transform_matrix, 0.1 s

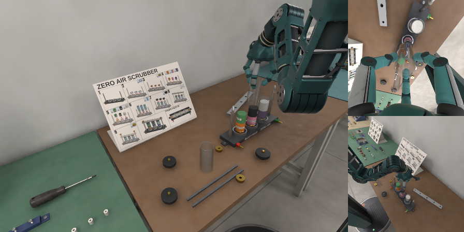R 350 -207 1029, 1 1 -100, -99 12 -1, 42, tips 0 -30 152, 25 14 152, -25 15 152. Base. Camera -55 435 1336, 72 -44 -53, -56 -83 -8
matrix: -0.123 -0.992 0.006 0.350 -0.992 0.123 0.006 -0.207 -0.007 -0.005 -1.000 1.029; gripper: 0.042; thumb: 0.000 -0.030 0.152; index: 0.025 0.014 0.152; middle: -0.025 0.015 0.152
base: 0.000 0.000 0.000

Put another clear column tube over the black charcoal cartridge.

matrix: -0.144 -0.990 0.000 0.344 -0.990 0.144 0.000 -0.211 0.000 0.000 -1.000 1.027; gripper: 0.028; thumb: 0.000 -0.020 0.148; index: 0.012 0.007 0.146; middle: -0.012 0.006 0.146
